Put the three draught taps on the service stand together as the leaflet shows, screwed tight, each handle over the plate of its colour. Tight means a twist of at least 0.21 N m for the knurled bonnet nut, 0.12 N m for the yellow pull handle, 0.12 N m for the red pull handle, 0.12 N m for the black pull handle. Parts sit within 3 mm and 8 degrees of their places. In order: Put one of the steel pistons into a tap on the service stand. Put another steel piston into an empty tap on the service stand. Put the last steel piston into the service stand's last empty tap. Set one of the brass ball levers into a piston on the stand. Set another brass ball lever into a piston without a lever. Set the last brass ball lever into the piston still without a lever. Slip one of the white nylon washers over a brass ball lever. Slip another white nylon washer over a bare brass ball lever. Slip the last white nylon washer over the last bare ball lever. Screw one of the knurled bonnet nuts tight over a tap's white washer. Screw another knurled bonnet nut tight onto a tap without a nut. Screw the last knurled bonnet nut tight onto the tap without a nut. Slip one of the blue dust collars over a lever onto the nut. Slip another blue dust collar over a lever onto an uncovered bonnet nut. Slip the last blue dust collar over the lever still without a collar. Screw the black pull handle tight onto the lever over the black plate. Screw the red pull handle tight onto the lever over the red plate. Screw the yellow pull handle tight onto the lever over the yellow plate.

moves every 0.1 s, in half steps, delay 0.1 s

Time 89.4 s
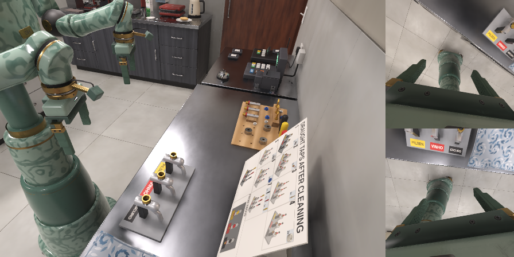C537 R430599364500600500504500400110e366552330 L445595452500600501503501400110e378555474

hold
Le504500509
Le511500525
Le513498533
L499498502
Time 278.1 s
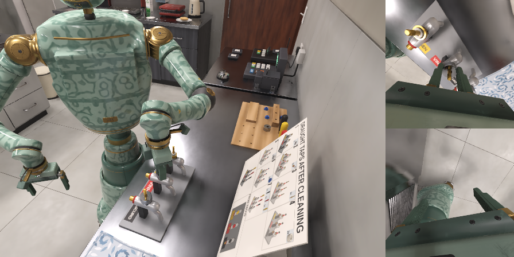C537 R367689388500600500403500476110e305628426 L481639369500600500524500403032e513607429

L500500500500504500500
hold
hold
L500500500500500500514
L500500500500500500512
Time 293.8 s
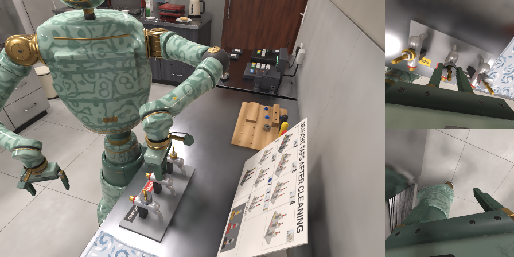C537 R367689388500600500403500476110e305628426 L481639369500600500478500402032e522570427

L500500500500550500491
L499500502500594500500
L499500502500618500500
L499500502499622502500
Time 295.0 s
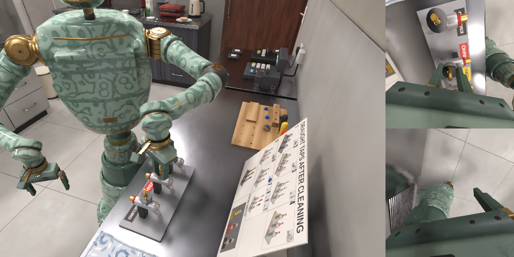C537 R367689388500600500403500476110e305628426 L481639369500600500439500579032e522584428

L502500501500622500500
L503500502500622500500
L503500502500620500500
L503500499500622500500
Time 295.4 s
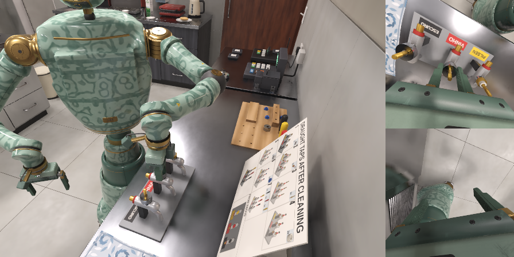C537 R367689388500600500403500476110e305628426 L481639369500600500523500597032e521589428

L503498499499622502500
L503498499497622501500
L503498499497622501500e491532504
L503498499497622501500
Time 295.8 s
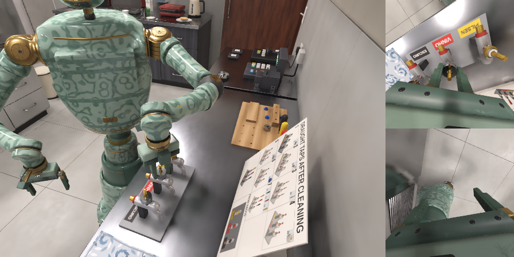C537 R367689388500600500403500476110e305629426 L481639369500600501595500532032e519596429

L503498499499622502500
L501498498499622502500
L501498498499622502500
L500500500499624502500
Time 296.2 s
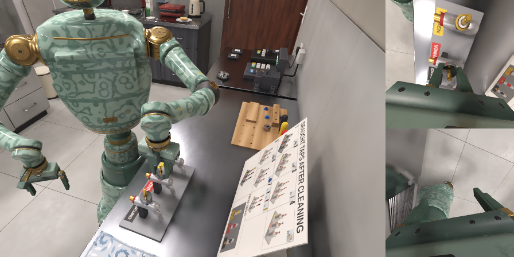C537 R367689388500600500403500476110e305628426 L481639369500600501585500447033e517601429

L502500501499624502500e482534503
L502500501499614502500
L502500501499572502490
L500500500500528500490
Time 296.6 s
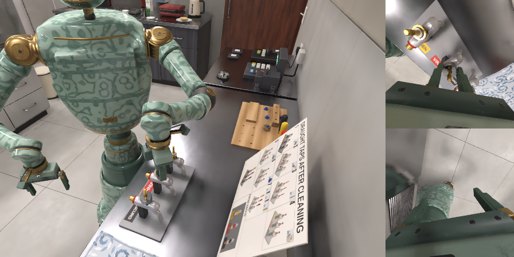C537 R367689388500600500403500476110e305629426 L481639369500600500528500404033e514606429

hold
hold
hold
hold
L500500500500500500515
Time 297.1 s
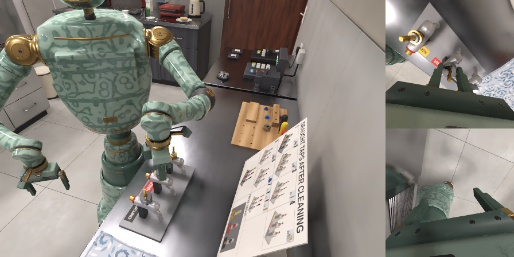C537 R367689388500600500403500476110e305629426 L481639369500600500523500403032e513607429

hold
hold
hold
L499488502500498500500
L501468503500494500500
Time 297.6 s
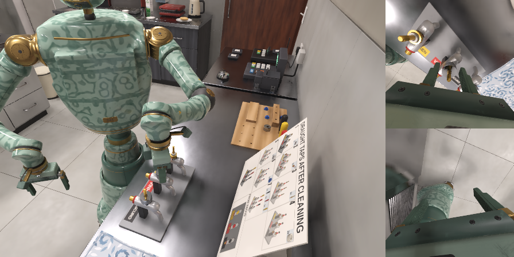C537 R367689388500600500403500476110e305629426 L481639369500600500523500403047e514606429

L509454508500468500500
L522454518500428500500
L530462525500398500500
L531476526500388500500
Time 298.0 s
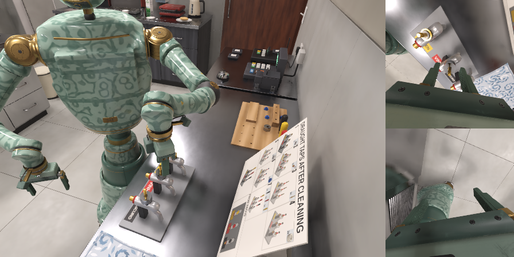C537 R367689388500600500403500476110e305629426 L484631371500600500556500417047e522596431

L531490526502386501500e539468528
L531498526502386501500
L531502526503388499500
L531502526501388498500
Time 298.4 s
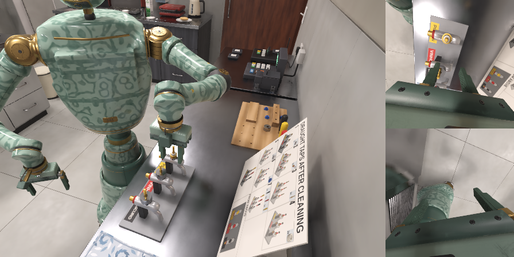C537 R367689388500600500403500476110e305628426 L490629376500600500597500476047e528591435

L531504526500386500500
L533506527500386500500
L533506527502386501500
L531506526502388501500
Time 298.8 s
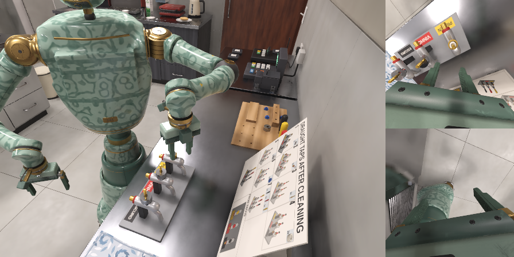C537 R367689388500600500403500476110e305629426 L497630382500600500583500556047e534585442

L530506525500388500500
L531506526501386498500
L531506526503386499500
L531506526502388501500
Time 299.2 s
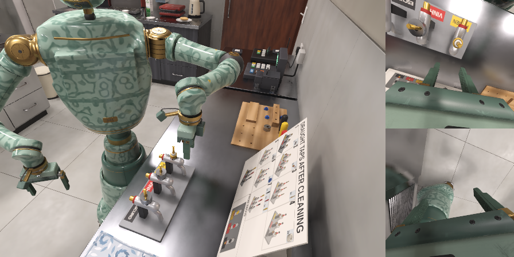C537 R367689388500600500403500476110e305628426 L504632388500600500503500600047e540579451

L531506526500386500500
L531506526500386500500
L531506526502388501500
L531506526502388501500
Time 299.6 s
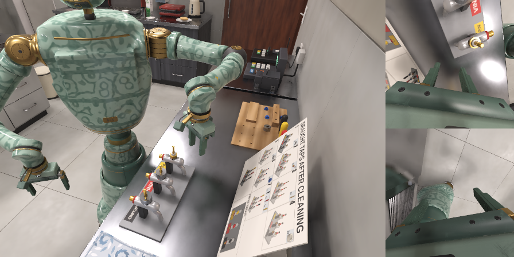C537 R367689388500600500403500476110e305629426 L511633393500600500428500569047e543577459

L531508526503386499500
L531506526501386498500
L525504520500412500500
L512502512500456500500
